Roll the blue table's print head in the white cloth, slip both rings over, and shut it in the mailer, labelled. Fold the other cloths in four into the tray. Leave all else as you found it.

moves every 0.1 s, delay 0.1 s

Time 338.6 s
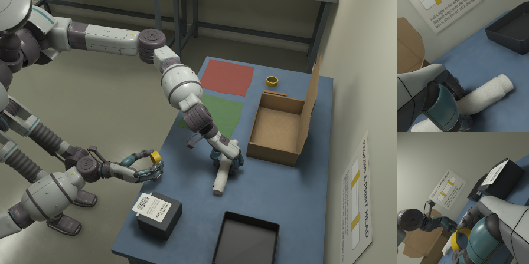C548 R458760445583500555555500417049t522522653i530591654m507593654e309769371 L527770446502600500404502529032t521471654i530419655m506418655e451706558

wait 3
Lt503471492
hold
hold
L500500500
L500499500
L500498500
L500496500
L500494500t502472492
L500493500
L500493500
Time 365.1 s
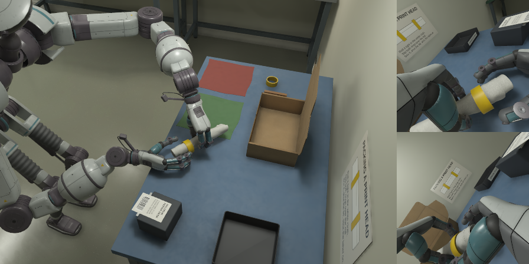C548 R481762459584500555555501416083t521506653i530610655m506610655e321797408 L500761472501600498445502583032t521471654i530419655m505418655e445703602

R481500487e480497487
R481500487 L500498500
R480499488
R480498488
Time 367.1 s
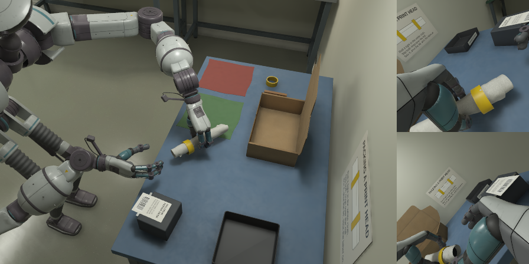C548 R456753443582517554555499417083t521506653i530610655m506610655e304778379 L501761472501600498444502583032t521471654i530419655m505418655e445703601

R494486492491498508500 L502499492500494500500
R493482489489498510500 L502499491500493499500
R492481489488498510500e513456466 L503499491500493499500
R492480489487498511500e514455469 L503499490500493500500
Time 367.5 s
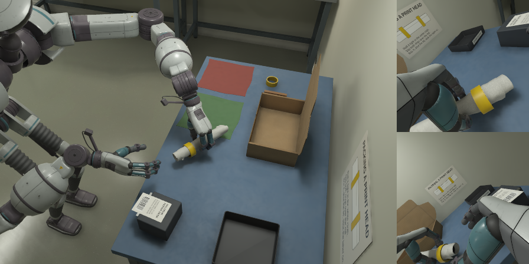C548 R453747440578534553557495418083t521506653i530610655m506610655e309765367 L502761468502600498437502578032t521471654i530419655m505418655e446703598

R492481489487498511500e513458473 L503499490500493500500
R493481490487498511500e513462478 L503499490500493500500
R493482490487497511500 L503499490500493500500
R494482490487497510500 L503498491500493500500
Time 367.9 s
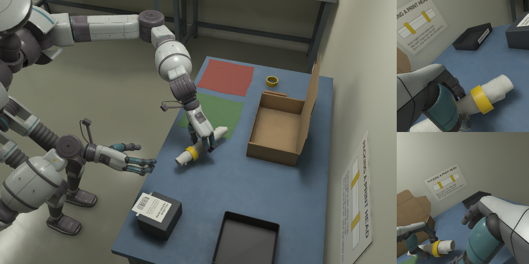C548 R450740435570554547561489421083t521506653i530610655m506610655e314749358 L503761464501600498430502571032t521471654i530419655m505418655e447703593

R495485490487496510500 L502499492500493499500
R498488491487494508500 L501500493500494499500
R500490492487492506500 L501500494500495500500
R501493492487491505500 L501500495500496500500e502497493
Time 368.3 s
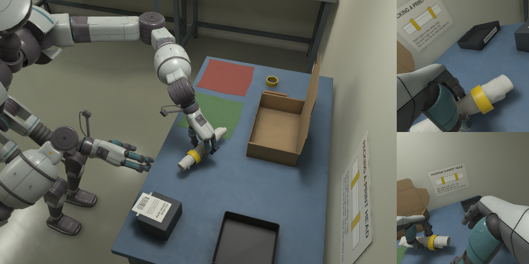C548 R448736431560569541568483429083t521506653i530610655m506610655e317739353 L504762461502600498424502565032t521471654i530419655m505418655e448704589

R502494492487491504500 L501499495500496500500
R502494492487491504500 L500500496500496500500
R502494493488491504500 L500500496500496500500
R503495493488490504500e502481494 L501500496500496500500
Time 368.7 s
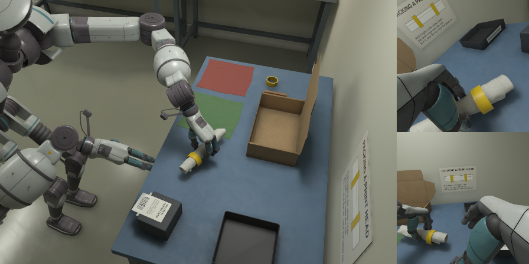C548 R449734428551579535578476442083t521506653i530610655m506610655e318732350 L504762460502600499420502561032t521471654i529419655m505418655e449703587

R503496493487490504500e503481494 L501500496500496500500
R502495493487491504500 L501500496500496500500
R502495493488491504500 L500500496500496500500
R503494493488491504500 L500499496500496500500
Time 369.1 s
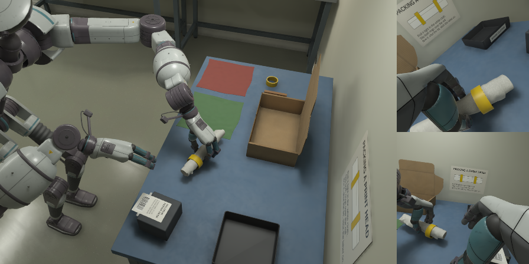C548 R450733425542587526586471458083t521506653i530610655m506610655e319725348 L505763458502600499417502556032t521471654i529419655m505418655e449704584

R502495493487490504500 L500500495500496500500
R502496494487490504500 L500500495500496499500
R502495493487490504500 L501501495500496499500
R502495494488491504500 L500500496500496500500
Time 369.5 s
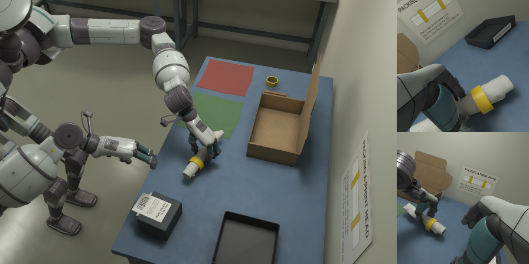C548 R450731422534593516592470476083t521506653i530610655m506610655e322721348 L505764456502600499414503551032t521471654i529419655m505418655e450705582

R502495493488491504500 L500500496500496500500
R502496494488491504500 L500500496500496500500
R502496495488492504500 L500500496500496500500
R502497496491494503500 L500500497
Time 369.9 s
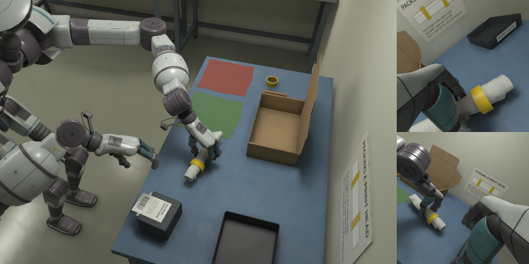C548 R451730419527596504596473492083t521506653i530610655m506610655e325718348 L505765454502600499411502546032t521471654i529419655m505418655e450705579

R501498497494496502500 L500499498500498500500
hold
hold
hold
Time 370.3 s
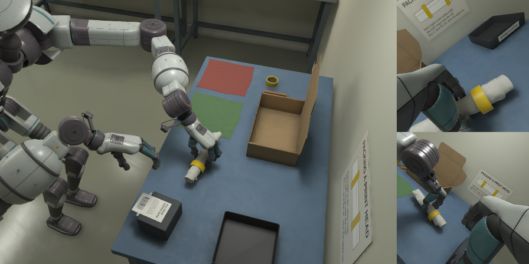C548 R451730418525597499597475497083t521506653i530610655m506610655e327717348 L505765454502600499411502545032t521471654i529419655m505418655e450705578

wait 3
L500499500
L500500500
L500501500
L500502500
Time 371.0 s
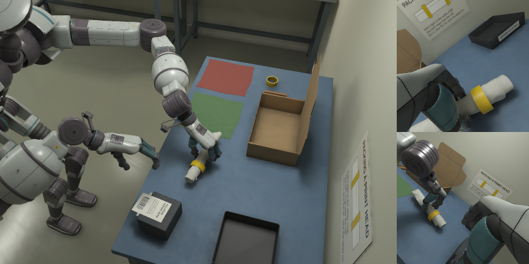C548 R451730418526597500597474497083t521506653i530610655m506610655e327717348 L505765454502600499411502545032t521471654i529419655m505418655e450706578

L500503500e500498499
L499504500
L499503500
L499504500
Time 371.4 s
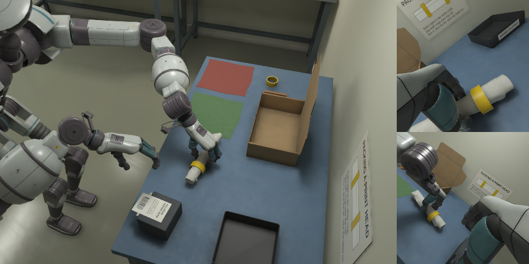C548 R451730418526597500597474497083t521506653i530610655m506610655e326717348 L505767454502600499411502545032t521471654i529419655m505418655e450706578

L500503500
L500503500
hold
L500500500
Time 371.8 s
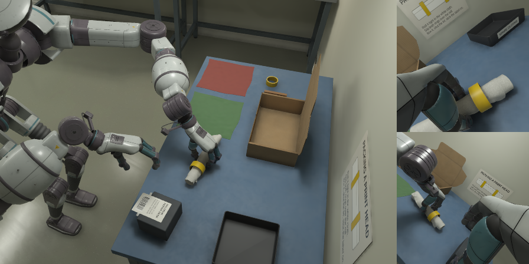C548 R451730418526597500597474497083t521506653i530610655m506610655e326717348 L505769454502600499411502545032t521471654i529419655m505418655e450707578

L500499500
hold
hold
hold
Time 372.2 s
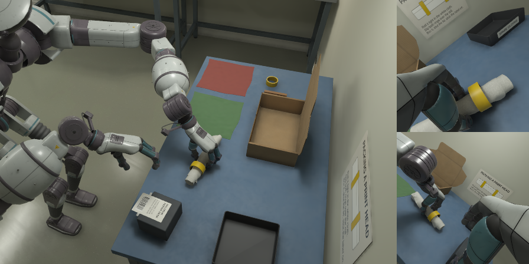C548 R451730418526597500597474497083t521506653i530610655m506610655e326717348 L506769454502600499411502545032t521471654i529419655m505418655e450707578

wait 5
L499500501t502473493i500517495
Lt502482496i500509497m501504498
Lt501498499i500494500m500493500
L500498500t500508500i500486500m500486500
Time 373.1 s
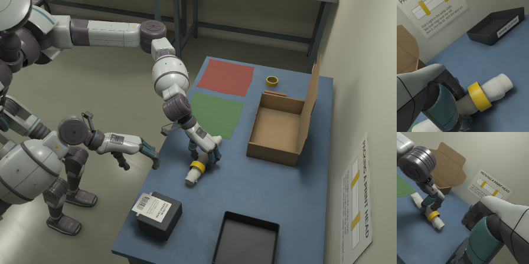C548 R451730418526597500597474497083t521506653i530610655m506610655e326717348 L505770454502600499411502545033t522470653i530417655m506416655e450707578

Lt500511500i500485500m500486500
Lm500492500
Lt500504500i500497500
hold
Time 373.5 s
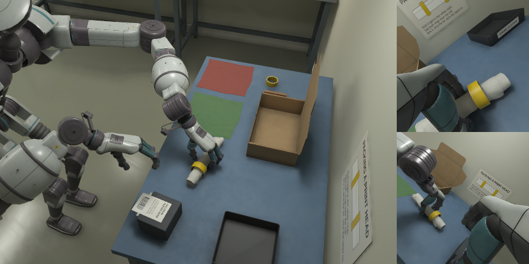C548 R451730418526597500597474497083t521506653i530610655m506610655e326717348 L505769454502600499411502545057t521481653i530403655m506403655e450707578

hold
hold
hold
L500494500t500501500i500499500m500499500
L500488500t500505500i500495500m500496500
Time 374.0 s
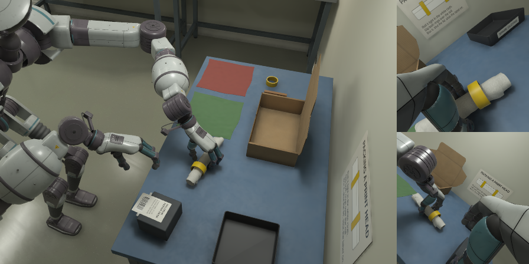C548 R451730418526597500597474497083t521506653i530610655m506610655e326717348 L505769454502600499411502545057t521481653i530404655m506403655e450707578

L501477501t500508500i500492500m500492500
L501471504t500510500i500490500m500490500e501485505
L503467510e501480509
L505470518501501501500
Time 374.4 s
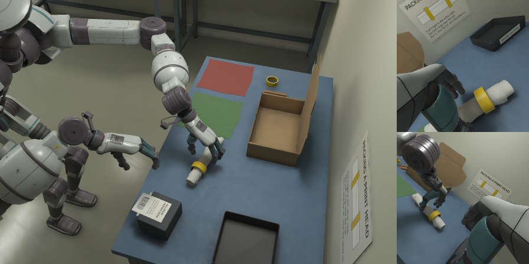C548 R451730418526597500597474497083t521506653i530610655m506610655e326717348 L506758456502600499411503545076t521490653i530394655m506393655e450701580

L507472524
L508473527500502501500
L508474529
L508474530500501501500e495486525
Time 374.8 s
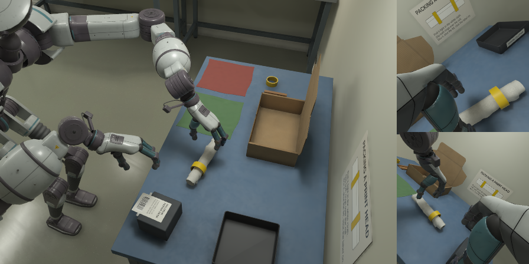C548 R451730418526597500597474497083t521506653i530610655m506610655e326717348 L509747466501600499412502547078t521491653i530393655m506392655e449697589

L508475530501501501500
L509477530
L512482531501501500500
L514485533500502500500
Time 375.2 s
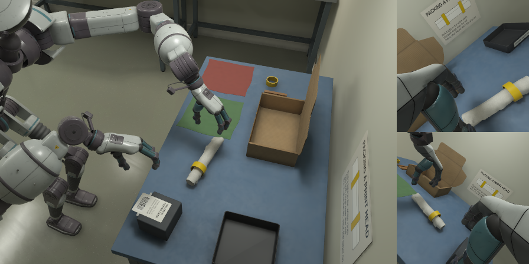C548 R451730418526597500597474497083t521506653i530610655m506610655e326717348 L512738478501600500412501548078t521491653i530393655m506392655e446692598

L515490535e492495524
L516492536e491495525
L516493536500501500500e492496522
L516494536500502500500e492499521
